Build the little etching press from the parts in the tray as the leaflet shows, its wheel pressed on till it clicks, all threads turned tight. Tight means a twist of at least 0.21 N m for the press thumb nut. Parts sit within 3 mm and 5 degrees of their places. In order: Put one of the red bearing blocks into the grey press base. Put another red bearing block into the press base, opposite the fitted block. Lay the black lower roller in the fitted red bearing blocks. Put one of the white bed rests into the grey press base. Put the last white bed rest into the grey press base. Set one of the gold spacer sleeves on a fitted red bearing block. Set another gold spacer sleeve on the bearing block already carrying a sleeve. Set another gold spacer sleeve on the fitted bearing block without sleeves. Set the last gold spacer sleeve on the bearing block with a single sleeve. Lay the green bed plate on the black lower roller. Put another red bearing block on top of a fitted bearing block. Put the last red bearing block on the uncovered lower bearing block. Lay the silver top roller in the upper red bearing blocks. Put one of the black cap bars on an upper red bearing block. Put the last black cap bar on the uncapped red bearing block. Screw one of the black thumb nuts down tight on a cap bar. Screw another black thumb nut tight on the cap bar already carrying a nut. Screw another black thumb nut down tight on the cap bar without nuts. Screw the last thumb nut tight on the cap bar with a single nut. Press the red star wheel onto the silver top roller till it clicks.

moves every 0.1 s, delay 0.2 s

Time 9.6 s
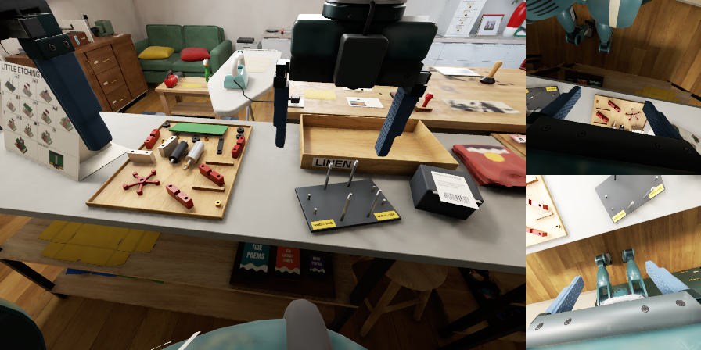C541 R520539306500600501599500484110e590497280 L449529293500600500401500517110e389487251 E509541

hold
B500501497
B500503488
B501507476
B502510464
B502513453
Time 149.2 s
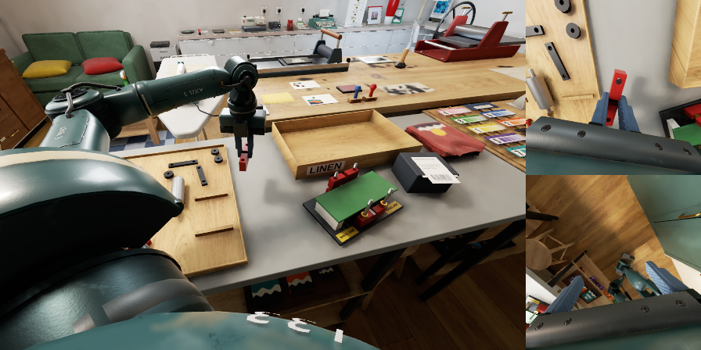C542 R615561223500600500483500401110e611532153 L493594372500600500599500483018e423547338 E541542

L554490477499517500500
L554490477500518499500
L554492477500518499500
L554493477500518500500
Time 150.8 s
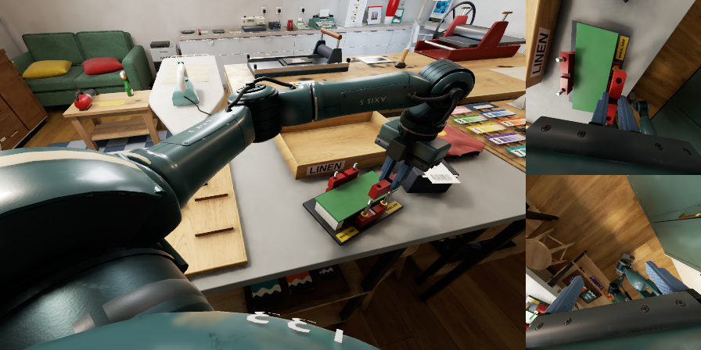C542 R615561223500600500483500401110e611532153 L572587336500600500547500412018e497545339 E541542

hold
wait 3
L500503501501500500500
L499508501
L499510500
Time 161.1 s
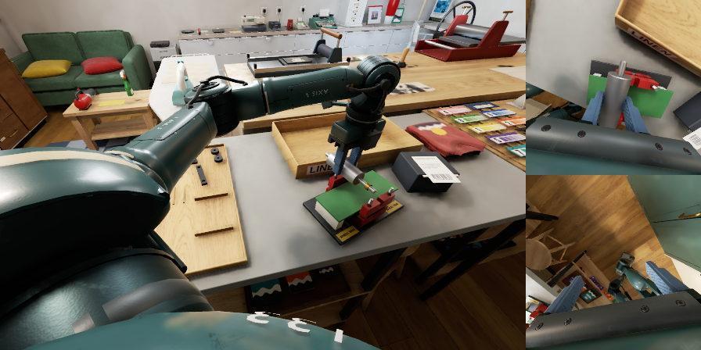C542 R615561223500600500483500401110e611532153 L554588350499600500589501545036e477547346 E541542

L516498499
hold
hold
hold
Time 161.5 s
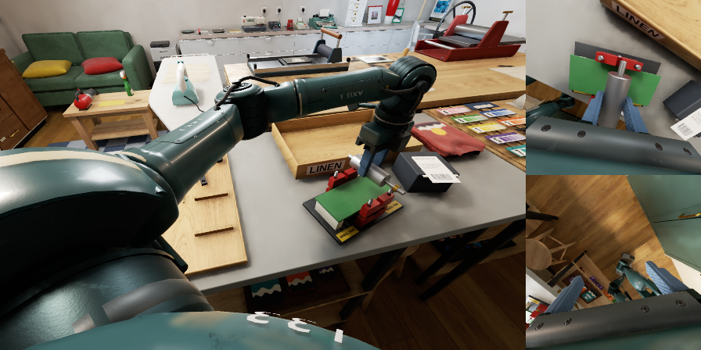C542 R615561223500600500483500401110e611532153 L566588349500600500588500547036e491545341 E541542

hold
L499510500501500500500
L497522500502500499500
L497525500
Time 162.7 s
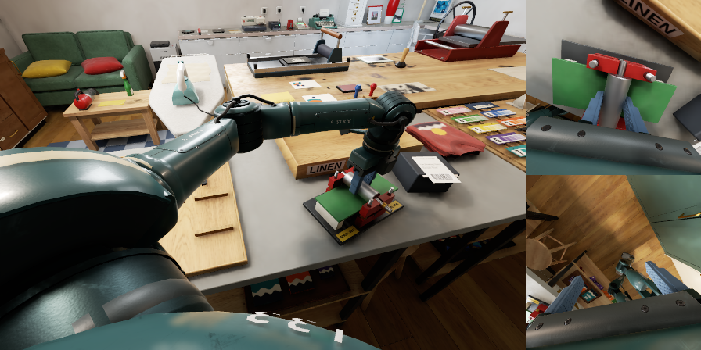C542 R615561223500600500483500401110e611532153 L565604349501600502588498547036e489553341 E541542

hold
L500501500500500501510
L500501500500500501508
hold
hold
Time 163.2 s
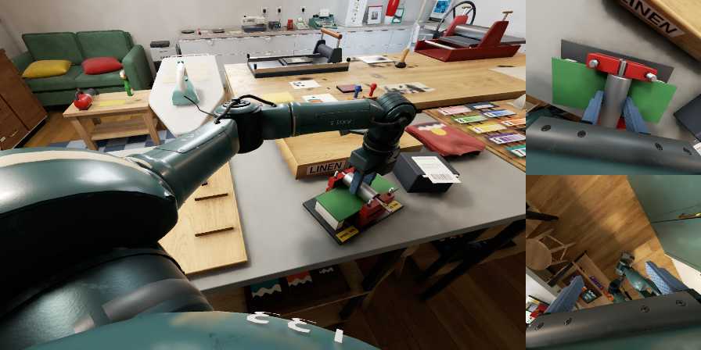C542 R615561223500600500483500401110e611532153 L566604349501600502588498547040e490553341 E541542

L499491500
L500475499
L496461500500502499540
L489454502500504499540
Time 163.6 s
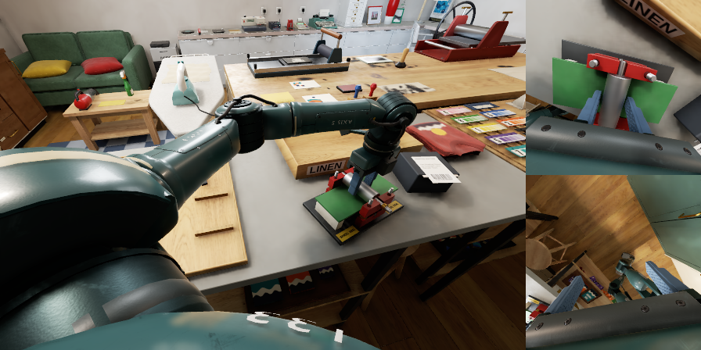C542 R615561223500600500483500401110e611532153 L565603349500600502588499547044e490552341 E541542

L474461507499510500540
L456479512499519501540
L443496516498525501540
L439502517498526501533
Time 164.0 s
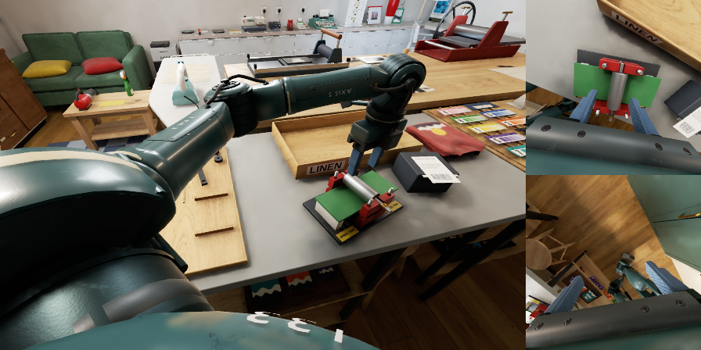C542 R615561223500600500483500401110e611532153 L560585350501600502592498540062e485545344 E541542

L439505517499526500500
L440508516499526500500
L441512516499525501500
L442514517500525501500
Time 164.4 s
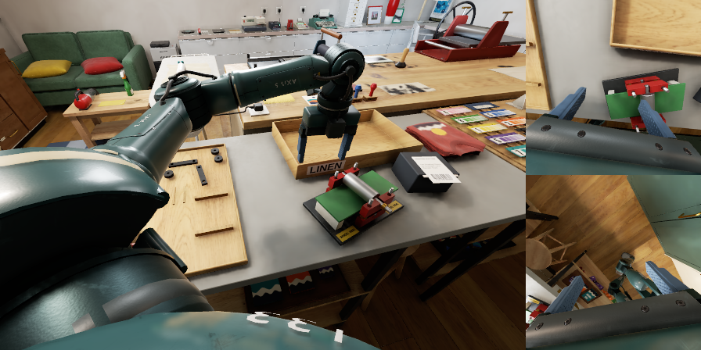C542 R615561223500600500483500401110e611532153 L535585358501600500600499504098e460546348 E541542

L442515516500526500500
L441515516499526500500
L441515516499525500500
L442516516500525500500
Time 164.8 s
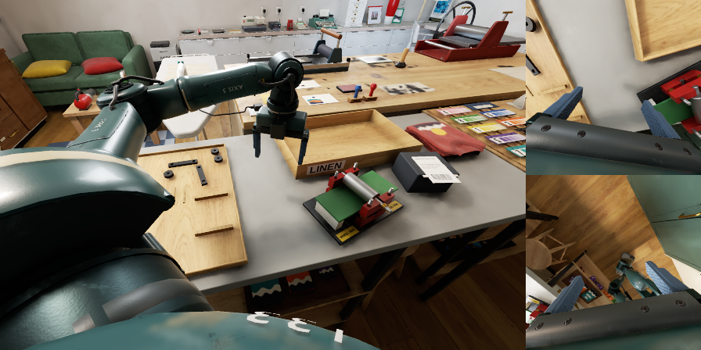C542 R615561223500600500483500401110e611532153 L509591365500600500594500466104e437547344 E541542

L442516516500526500500
L441515516500526500500
L442515516500526500500
L442515516500526500500
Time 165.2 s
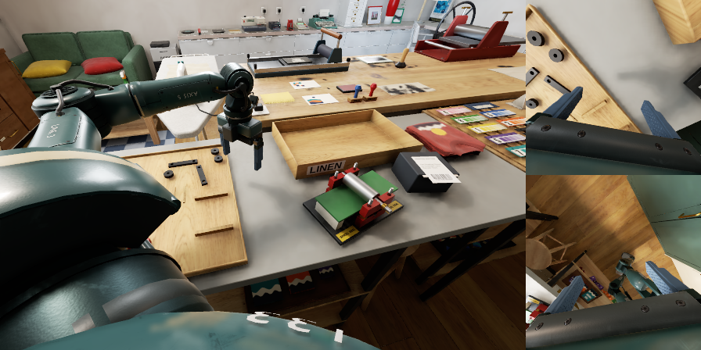C542 R615561223500600500483500401110e611532153 L485598372500600500575500434104e418545335 E541542

L449513514500523500500
L461510510500517500500
L476506506500511501500
L490503503
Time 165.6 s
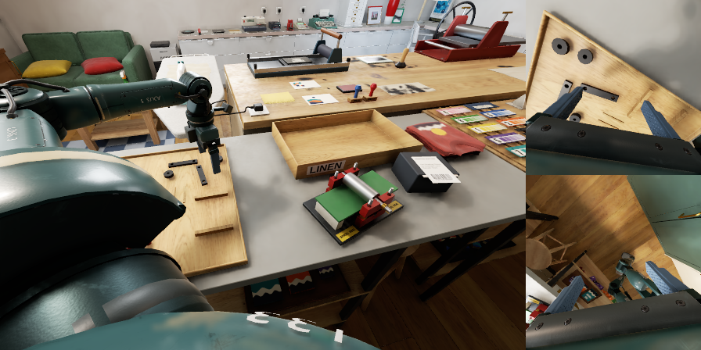C542 R615561223500600500483500401110e611532153 L461605379501600500546499411104e407541327 E541542

hold
L500500500500500500500
hold
hold
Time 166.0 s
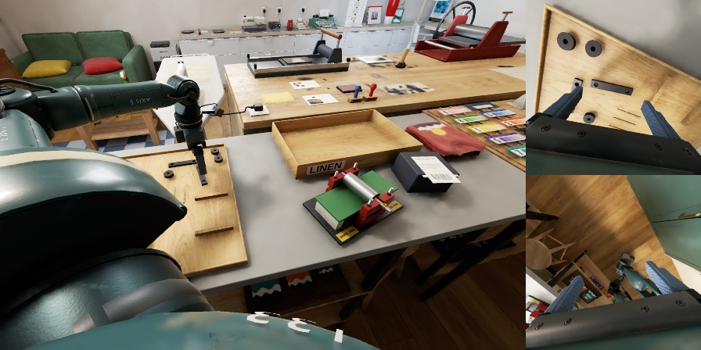C542 R615561223500600500483500401110e611532153 L454607381500600500537500407104e405541325 E541542

L499511501
L498522501501501500500
L499527501
L500525500
L500520500
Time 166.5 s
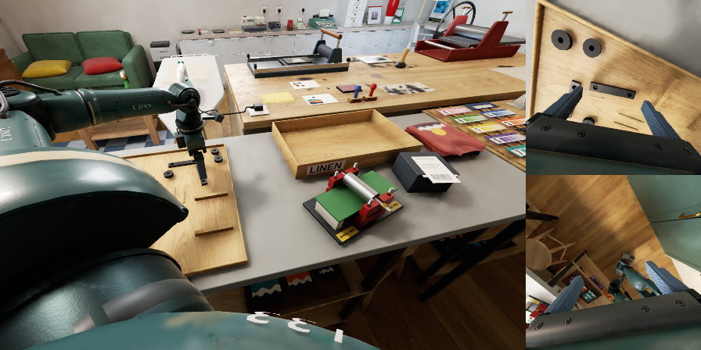C542 R615561223500600500483500401110e611532153 L454613381500600500537500407104e405541325 E541542

L499514500
L499507500
hold
hold
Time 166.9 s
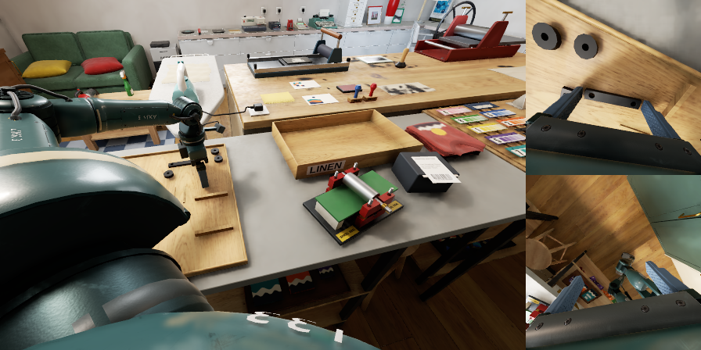C542 R615561223500600500483500401110e611532153 L454620381500600500537500407104e406543326 E541542

L501500500500500500486
hold
hold
hold
hold
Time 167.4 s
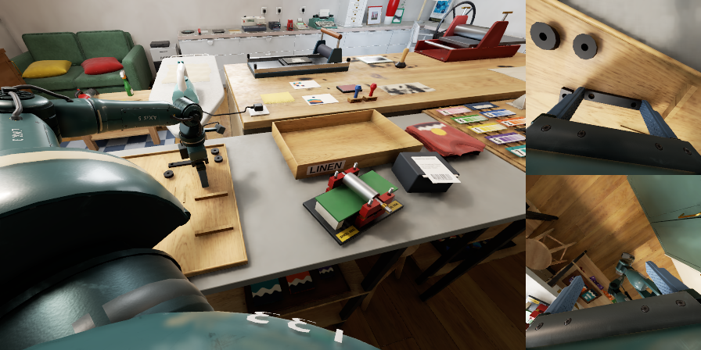C542 R615561223500600500483500401110e611532153 L454621381500600500537500407096e407543326 E541542

L500499500500500500494
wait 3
L500486500
L501470500
L507459499500501499500
L515457497499505499500
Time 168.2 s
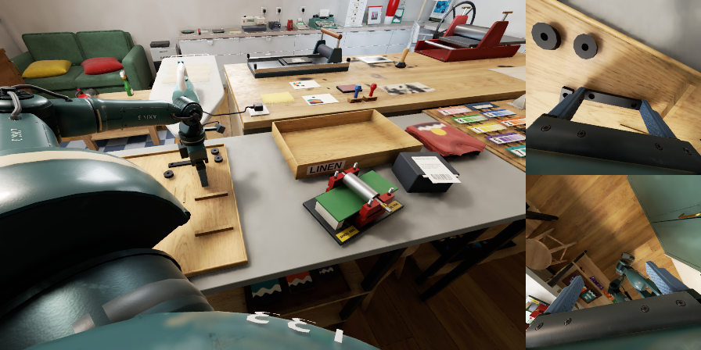C542 R615561223500600500483500401110e611532153 L454618381500600500537500407095e406542326 E541542

L532468494499513500500
L548481492499519500500e519506518
L556490491500522500500e527507524
L557493491500523500500e530507523
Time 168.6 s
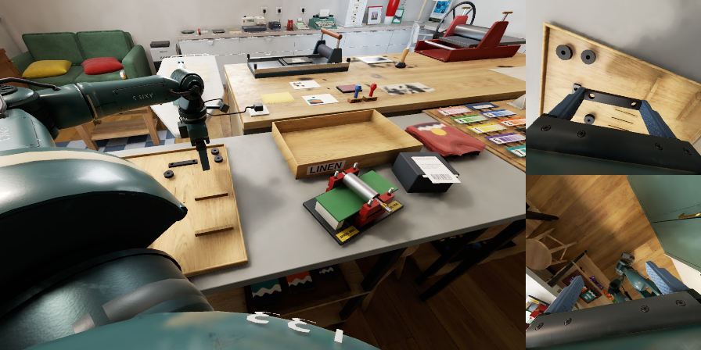C542 R615561223500600500483500401110e611532153 L461602380501600500528500404095e407541327 E541542

L557493491500523500500
L556493490499522500500
L556493490499522500500
L556492490500522499500
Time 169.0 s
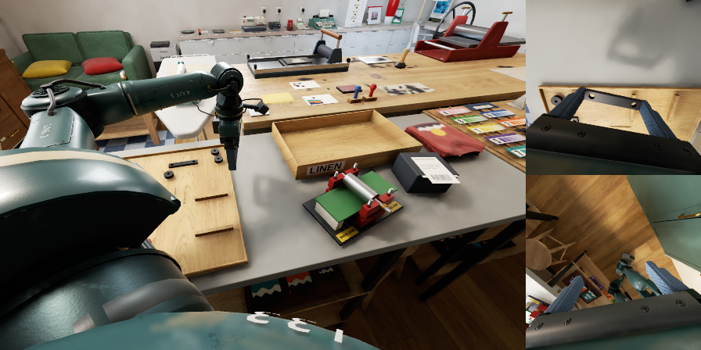C542 R615562223500600500483500401110e611532153 L485598376500600500494500400095e420545336 E541542

L557492490500522499500
L557493490500522499500
L556493491500522500500
L556494491500522500500
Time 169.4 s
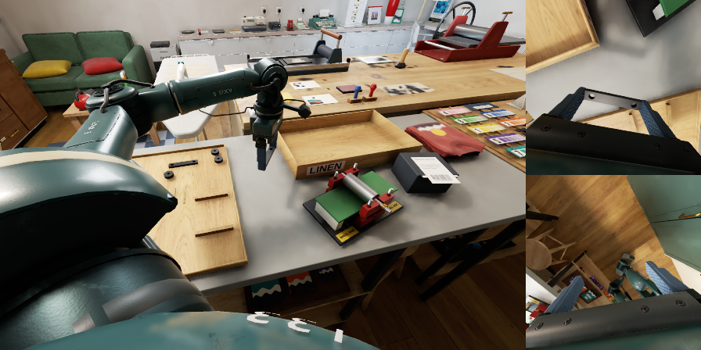C542 R615561223500600500483500401110e611532153 L509594371500600500462500408095e438548344 E541542

L557494490500523499500
L556496489500523499500
L555498490500522499500
L552500491500520500500
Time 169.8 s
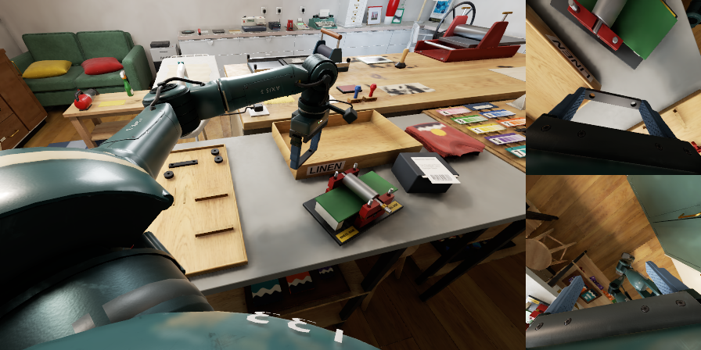C542 R615561223500600500483500401110e611532153 L533591366500600500433500425095e461548348 E541542

L542500493500516500500
L529500494500511499500
L514500497500506499500
hold
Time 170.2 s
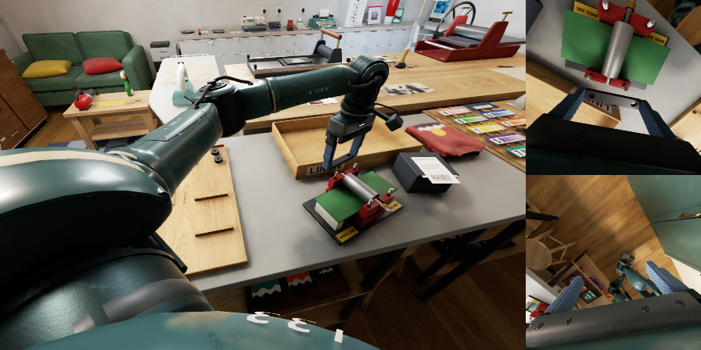C542 R615562223500600500483500401110e611532153 L555591362500600500414500448095e482547345 E541542

L500500501
hold
hold
hold
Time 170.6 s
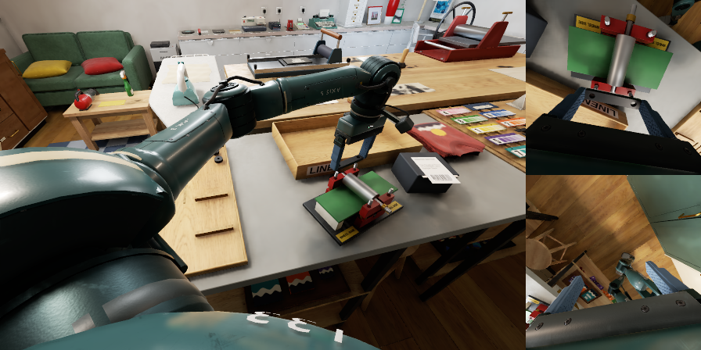C542 R615561223500600500483500401110e611532153 L559591361500600500412500453095e486546344 E541542

L500504498503500501500
L500508497505500501500
L500509499
L500509500501500500500
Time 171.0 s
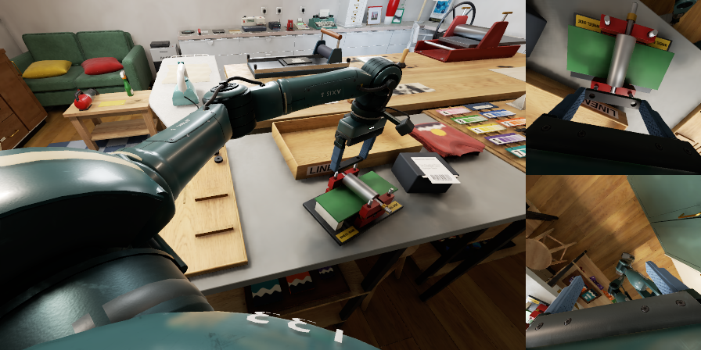C542 R615561223500600500483500401110e611532153 L559592361500600503412501453095e485546344 E541542

L500511500
L500512500
L500511500
L500510500
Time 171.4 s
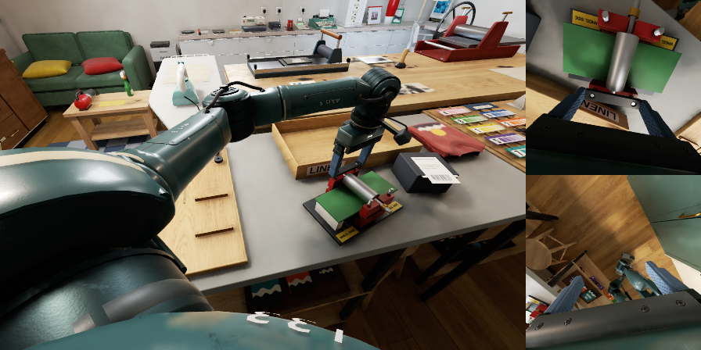C542 R615561223500600500483500401110e611532153 L559596361500600504412502453095e485548344 E541542

L500506500
hold
L500500500
hold
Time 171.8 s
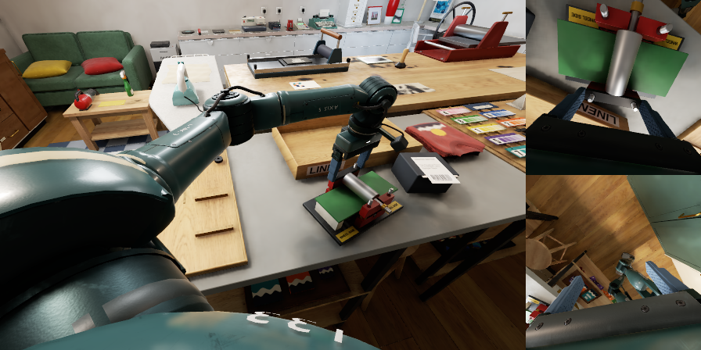C542 R615561223500600500483500401110e611532153 L559600361500600504412502453095e485550343 E541542

L500500500500500500510
L500500500500500500508
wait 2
L500498500
L500485499
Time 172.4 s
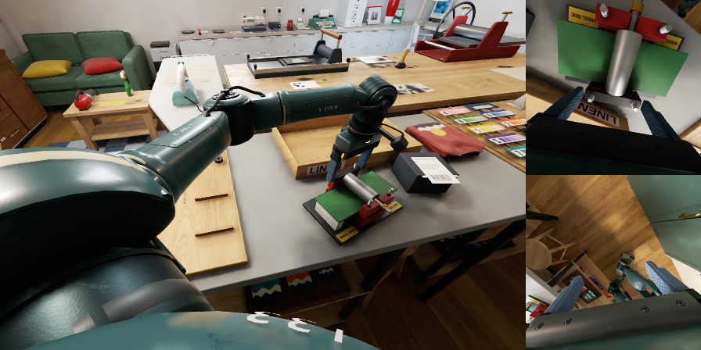C542 R615561223500600500483500401110e611532153 L559600361500600504412502453103e485550343 E541542

L498470499500498500507
L486465502500491500500
L472469507499481500500
L457482512498472499500
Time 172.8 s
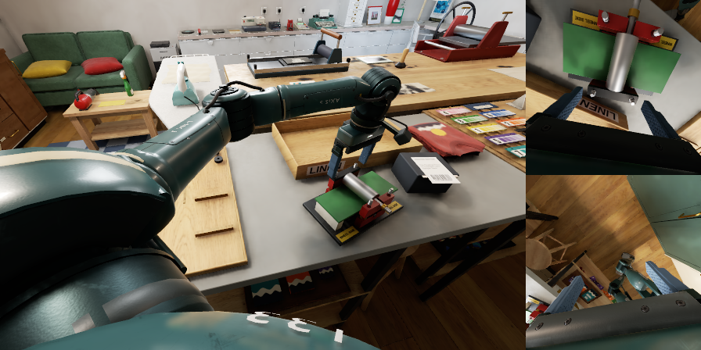C542 R615562223500600500483500401110e611532153 L558593361500600504412502452109e485547344 E541542

L447495514497466499500
L442505515498463500500
L442508516499461500500
L442510516500461500500e446501497
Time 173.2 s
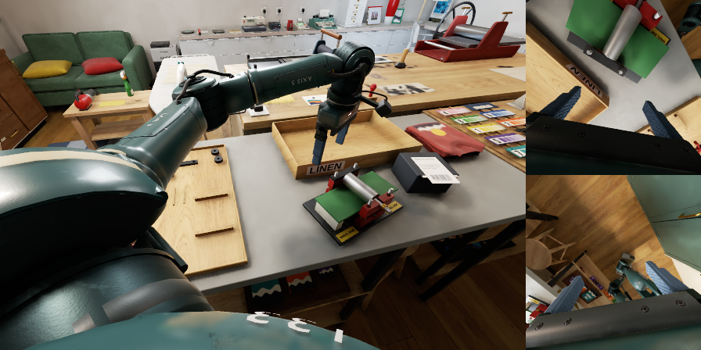C542 R615562223500600500483500401110e611533153 L542585365500600502436501423110e469545347 E541542

L443511517500461500500
L443511516500462501500
L443512516500462501500
L443511516501462501500
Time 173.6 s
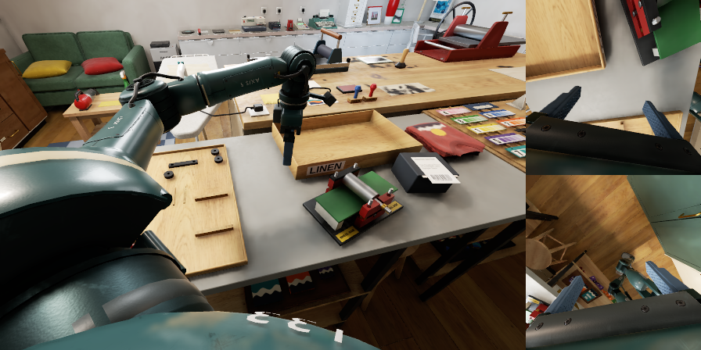C542 R615561223500600500483500401110e611532153 L517589372500600500489500401110e446546347 E541542

L443512516501462500500
L442512516501462500500
L442511516500462501500
L443511516500462501500
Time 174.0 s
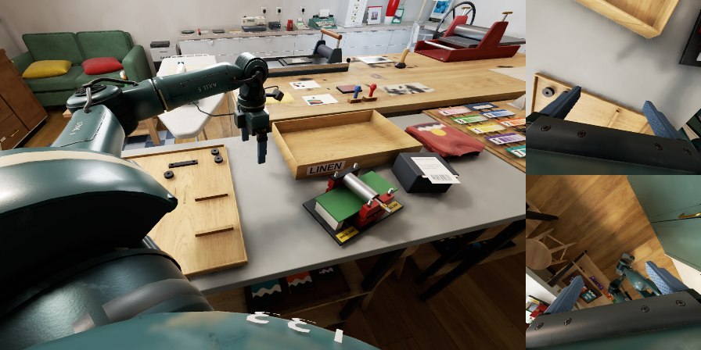C542 R615561223500600500483500401110e611532153 L492595380500600500545500411110e428546341 E541542

L443512515501462500500
L443512515501462500500
L443511516501463500500
L444511516500463501500
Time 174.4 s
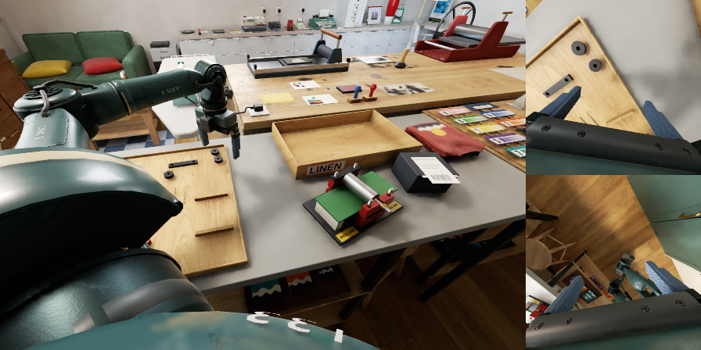C542 R615561223500600500483500401110e611532153 L468600387500600500586500450110e414544333 E541542

L447511514500465501500
L457509511501471501500
L469506508501480500500
L484503504500490500500
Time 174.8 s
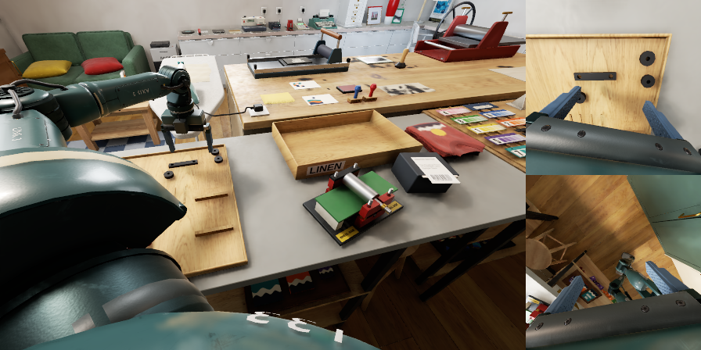C542 R615561223500600500483500401110e611532153 L444605394500600500600500503110e408542328 E541542

L495501501500497500500
hold
hold
L501511501500501501500
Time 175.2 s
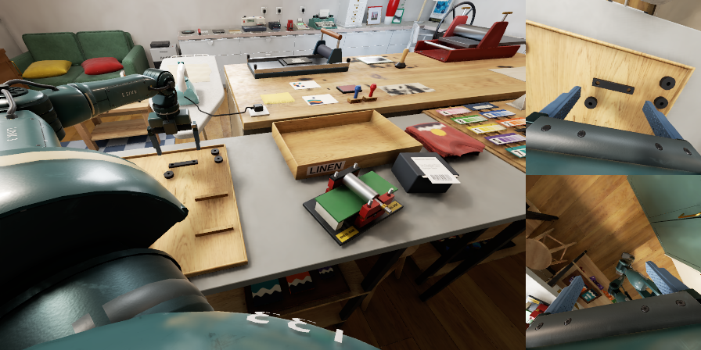C542 R615561223500600500483500401110e611532153 L436607396500600500598500522110e407542327 E541542

L500522502
L500527502500501500500
L499526501
L500520501
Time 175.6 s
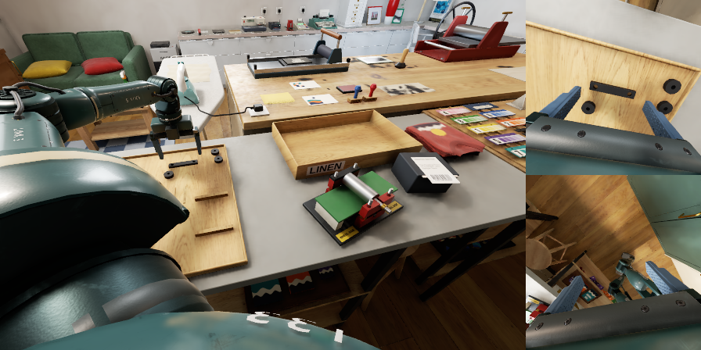C542 R615561223500600500483500401110e611532153 L436613397500600500598500521110e408543328 E541542

L500514501
hold
L500502500
hold
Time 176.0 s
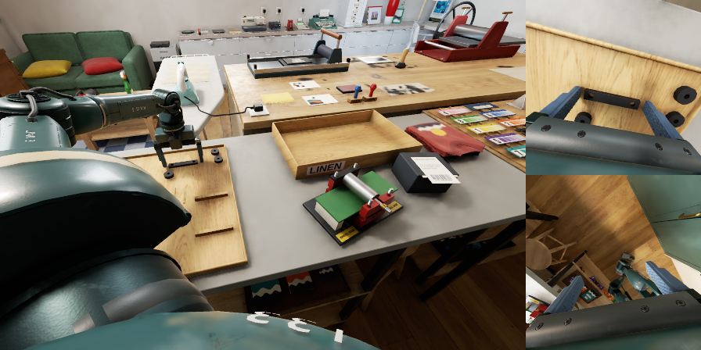C542 R615561223500600500483500401110e611532153 L436621397500600500598500521110e410545329 E541542

L500500500501500500480
hold
hold
hold
hold
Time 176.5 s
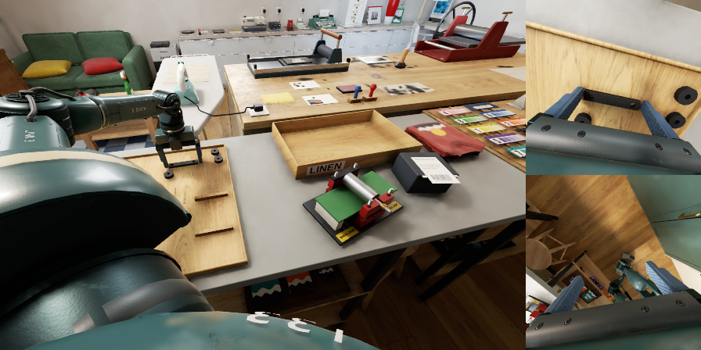C542 R615561223500600500483500401110e611532153 L436621397500600501598500521098e409545329 E541542

hold
L500500500500500500494
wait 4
L500485500
L502469499
L508458497
